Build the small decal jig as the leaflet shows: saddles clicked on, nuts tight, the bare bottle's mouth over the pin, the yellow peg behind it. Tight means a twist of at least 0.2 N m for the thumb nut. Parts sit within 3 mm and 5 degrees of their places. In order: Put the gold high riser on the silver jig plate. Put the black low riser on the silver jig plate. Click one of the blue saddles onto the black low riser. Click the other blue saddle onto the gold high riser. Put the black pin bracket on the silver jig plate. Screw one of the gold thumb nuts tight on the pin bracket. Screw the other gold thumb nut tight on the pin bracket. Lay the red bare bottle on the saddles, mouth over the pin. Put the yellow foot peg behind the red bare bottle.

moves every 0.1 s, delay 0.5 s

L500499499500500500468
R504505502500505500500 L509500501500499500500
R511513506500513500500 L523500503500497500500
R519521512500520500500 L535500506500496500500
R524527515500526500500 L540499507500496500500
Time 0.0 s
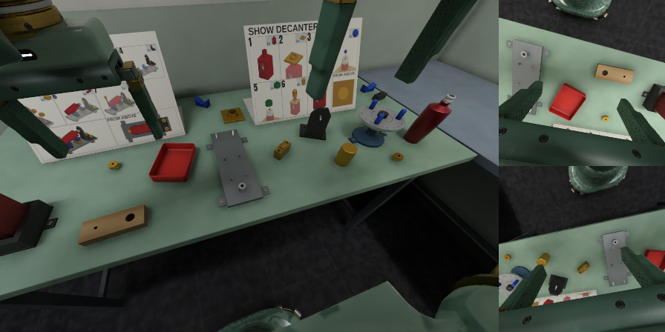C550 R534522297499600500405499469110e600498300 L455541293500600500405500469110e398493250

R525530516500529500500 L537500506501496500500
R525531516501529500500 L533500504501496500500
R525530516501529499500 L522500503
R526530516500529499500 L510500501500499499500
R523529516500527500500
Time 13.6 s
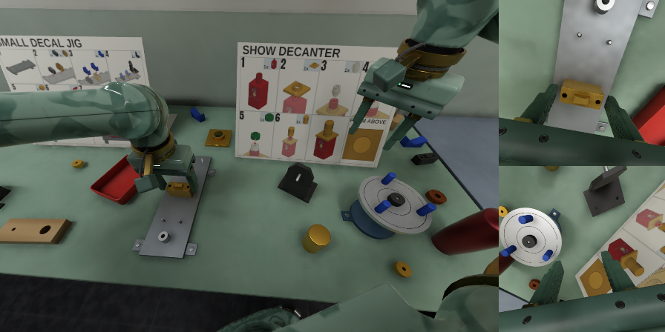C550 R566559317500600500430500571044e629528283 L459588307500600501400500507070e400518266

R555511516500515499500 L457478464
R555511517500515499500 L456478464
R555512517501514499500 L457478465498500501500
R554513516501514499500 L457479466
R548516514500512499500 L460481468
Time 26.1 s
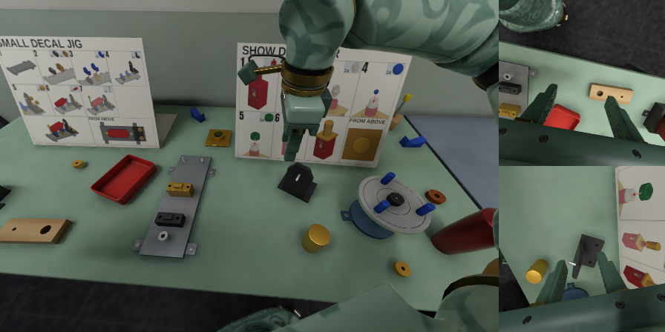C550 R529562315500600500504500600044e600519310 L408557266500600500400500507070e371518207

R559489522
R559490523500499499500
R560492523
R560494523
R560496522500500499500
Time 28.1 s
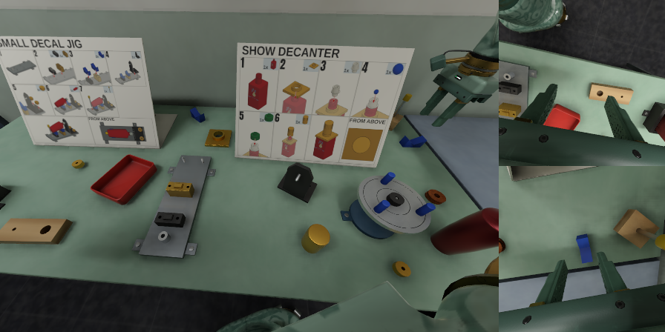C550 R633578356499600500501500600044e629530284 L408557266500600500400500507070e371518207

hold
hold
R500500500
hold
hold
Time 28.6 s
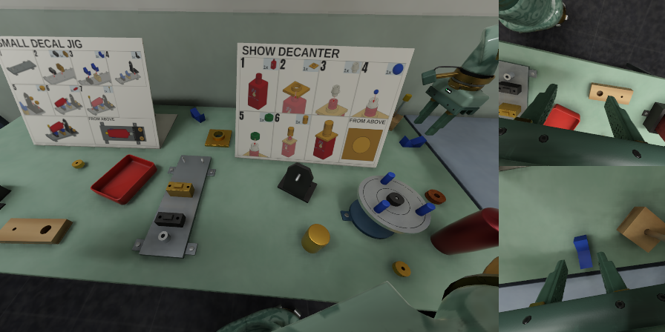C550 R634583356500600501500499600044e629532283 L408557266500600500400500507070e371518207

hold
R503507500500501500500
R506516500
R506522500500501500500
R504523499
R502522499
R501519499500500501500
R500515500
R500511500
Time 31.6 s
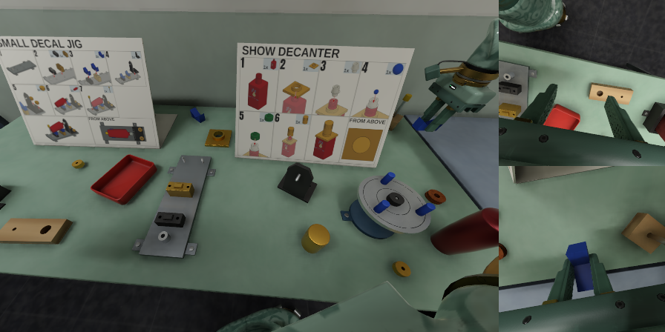C550 R626574350500600501502499600024e633533277 L408557266500600500400500507070e371518207

R446495463
R446496464
R445497465
R444497466499501501500e490485518 Le501500500
R443497467e486479524 Le501500500
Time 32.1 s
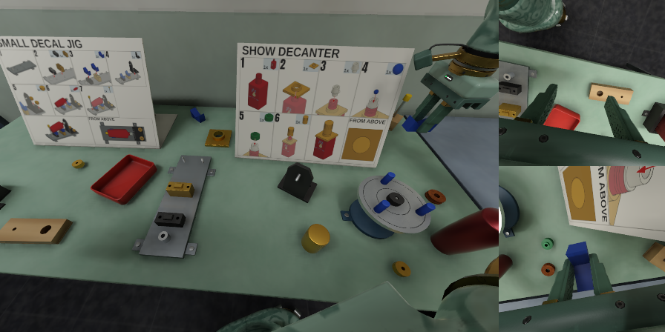C550 R600565332500600501503499600024e635534273 L408557266500600500400500507070e371518207

R443497469e479475530
R442498471500500501500
R442497474
R441497475500501501500
R439497477
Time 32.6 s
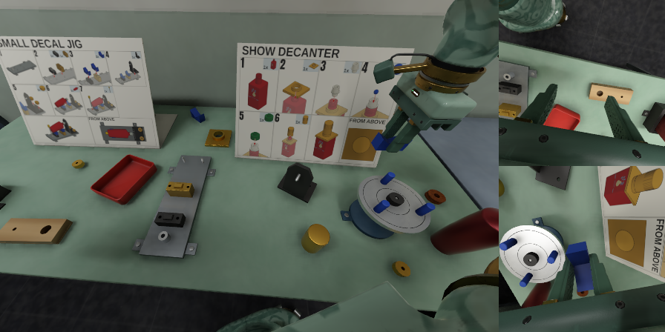C550 R571564315501600500504500600024e630528281 L408557266500600500400500507070e371518207

R438497480
R437497483e435483534
R437497485499501502500e434486527
R436497487e431490521
R436497490e430492513
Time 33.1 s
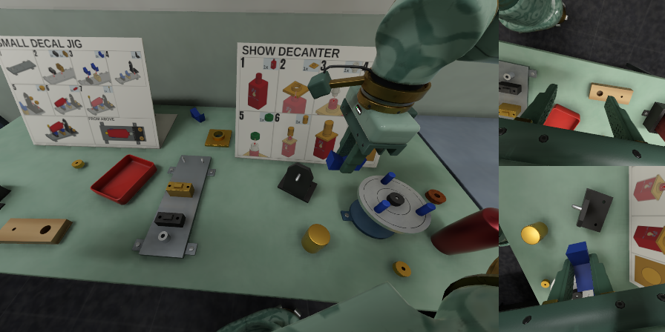C550 R541562301501600501505499600024e609514302 L408557266500600500400500507070e371518207

R435499492
R435501494500501501500
R435505495
R437510495
R440519495
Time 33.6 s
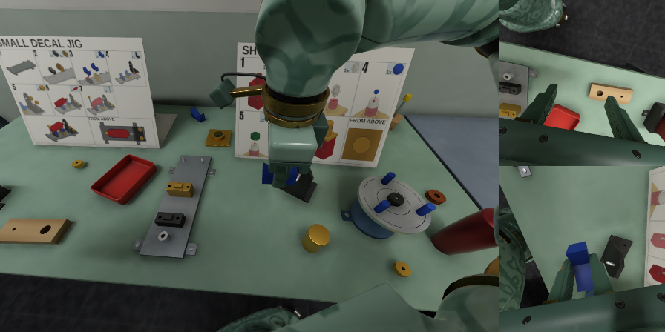C550 R509561293501600500506500600024e574507315 L408557266500600500400500507070e371518207

R445527495
R457535496
R470540498
R483539498
R491533499
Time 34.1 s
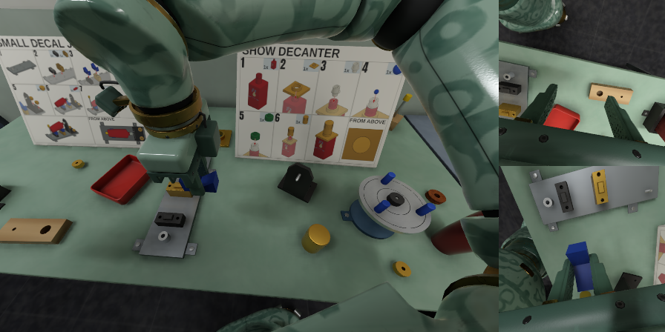C550 R476563290501600499507501600024e541508313 L408557266500600500400500507070e371518207

R497520499
hold
hold
hold
R500501499
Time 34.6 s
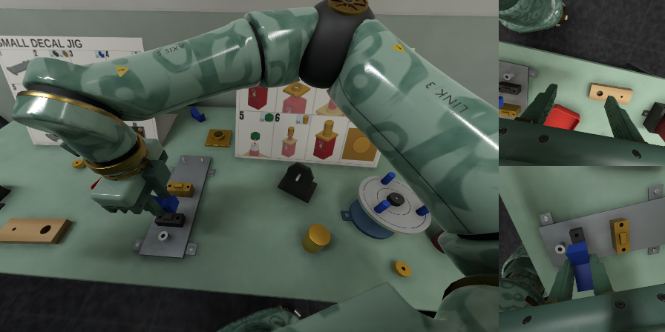C550 R459582288501600499507501600024e527520311 L408557266500600500400500507070e371518207

R500503499
R500505499
R500505499
R500505499
R500505499
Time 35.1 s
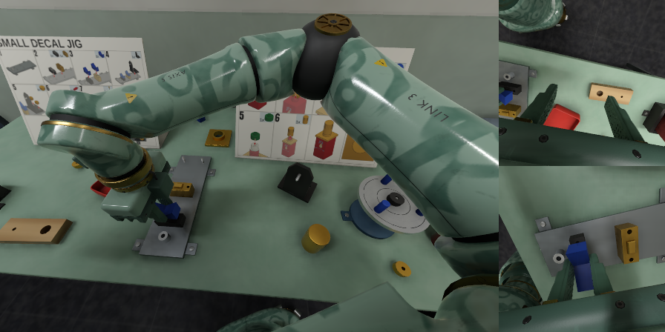C550 R458586288500600499507501600024e527521311 L408557266500600500400500507070e371518207

R500505499
R500505499
R500505499
R500506499
R501507500
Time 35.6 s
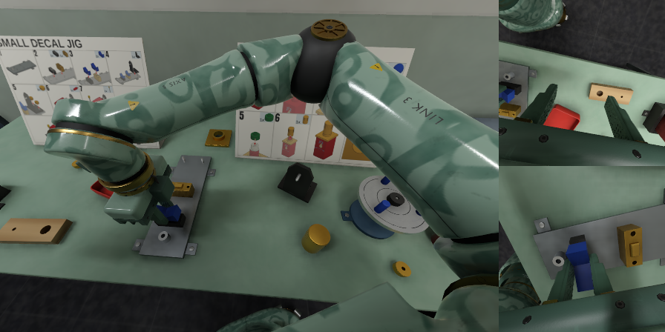C550 R458588288500600499507501600024e526523311 L408557266500600500400500507070e371518207

R501509500
R501510500
hold
L499500500
hold
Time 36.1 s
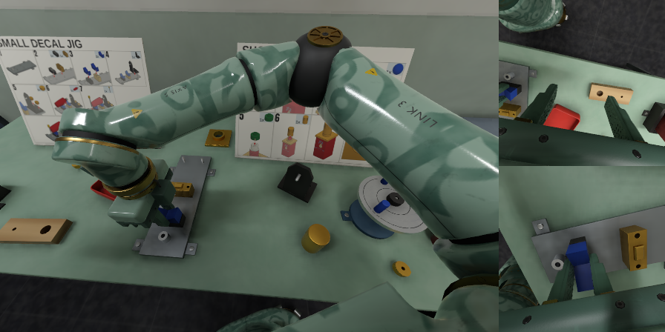C550 R457590288500600500507501600024e526524312 L408557266500600500400500507070e371518207

hold
R500504500
R500500500500500499513
hold
R500499499
hold
R501496499 L500497501500500500474
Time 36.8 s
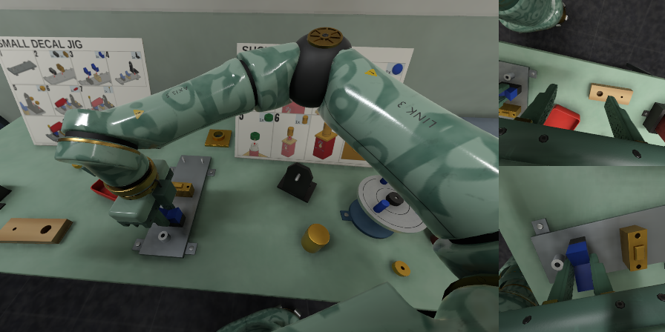C550 R458591288499600499507501600024e526524312 L408557266500600500400500507070e371518207

R500482500 L497487506499504500500
R503467501 L493476513499509500500
R519461505 L488477523498517501500
R538465509 L483486533497524501500
R552474513 L481495538496528501500
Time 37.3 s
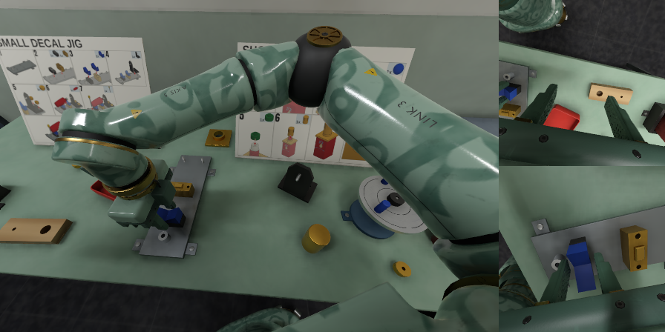C550 R458590288500600499507501600037e526524311 L408557266500600500400500507068e371518207

R559481514 L480499538497528502500
R561485514 L481500535498525502500
R562486514 L483500531498523503500e508498528
R562486515500501499500e565496500 L485500527498520503500e508497523
R563485515 L488500522499516502500
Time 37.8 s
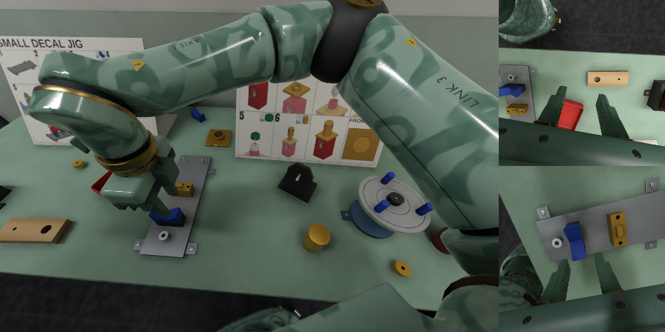C550 R468575291500600500507500600037e540513315 L401548277499600496406501534044e373512219

R562486514 L493501512500509501500
R561486514
R562486514
R562485514
R561486514
